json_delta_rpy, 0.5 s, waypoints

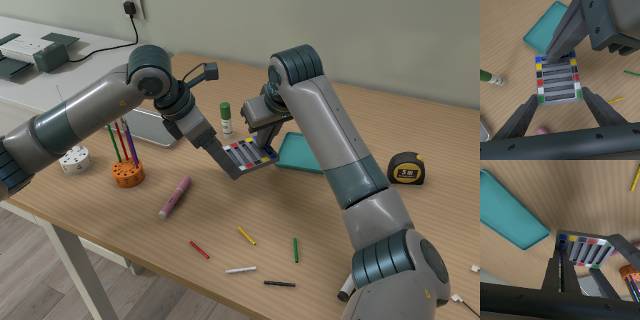R 753 78 99, 31 40 -86, -78 63 1, 4. L 680 134 90, 33 -26 -91, -62 -78 0, 93. Camera 86 -250 672, 66 39 -64, 44 -89 -8

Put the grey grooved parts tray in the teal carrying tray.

{"right": {"position": {"x": -0.8, "y": -0.4, "z": -0.2}, "grip": 0.13}, "left": {"position": {"x": 0.0, "y": -0.3, "z": 0.8}, "rotation": {"roll": -0.1, "pitch": -0.1, "yaw": 0.0}, "grip": 0.65}}
